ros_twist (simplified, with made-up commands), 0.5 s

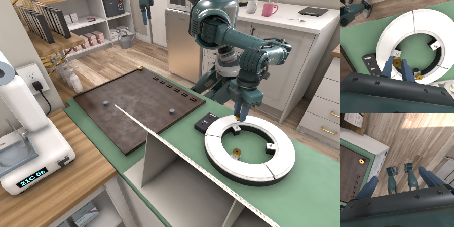R 416 -28 233, 0 0 -100, 0 -100 0, 110. L -36 662 94, 0 1 -100, -43 90 1, 24. Base. Camera 130 1200 559, 11 -75 -65, -99 -11 -5

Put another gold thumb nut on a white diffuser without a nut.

right_twist: {linear: {x: 0.000, y: 0.000, z: 0.000}, angular: {x: 0.00, y: 0.00, z: 0.00}}
right_gripper: {position: 0.110}
left_twist: {linear: {x: -0.002, y: 0.002, z: -0.046}, angular: {x: -0.02, y: 0.01, z: 0.02}}
left_gripper: {position: 0.000}
cmd_vel: {linear: {x: 0.000, y: 0.000}, angular: {z: 0.000}}
